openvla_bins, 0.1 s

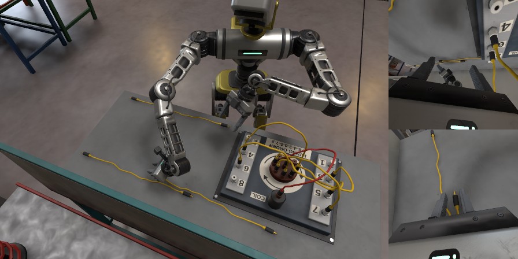R -182 168 1093, -62 14 77, 46 -73 51, 30. L 143 -35 1049, -44 75 50, 53 66 -53, 84. Base. Camera 1033, -5 -59 -80

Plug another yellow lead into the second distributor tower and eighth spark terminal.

128 133 133 128 128 128 69 128 128 128 128 128 128 195 128 128 128
